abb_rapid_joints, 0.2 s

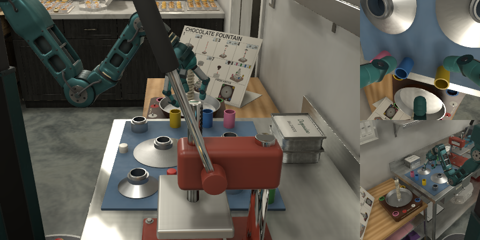R joints -18 24 120 -3 -94 -159, 521 166 1030, 15 26 -95, -99 1 -15, 67, tips 0 -42 152, 36 21 152, -36 21 153. Torso joints 710. Base. Camera 916 -831 1458, -35 83 -43, 92 39 0
MoveAbsJ [-17.7,24.2,120.1,-2.8,-93.7,-158.7], vmax, fine, tool0;
g_MoveTo 66.9;
Set_thumb [0.0,-41.8,152.3];
Set_index [36.2,20.9,152.3];
Set_middle [-36.1,20.9,152.7];
Set_torso [709.6];
Set_base [0.0,0.0,0.0];

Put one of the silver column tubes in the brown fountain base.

MoveAbsJ [-10.6,22.7,118.8,-2.2,-90.2,-158.0], vmax, fine, tool0;
Set_thumb [0.0,-42.2,152.3];
Set_index [36.4,20.7,152.2];
Set_middle [-36.1,21.1,152.6];
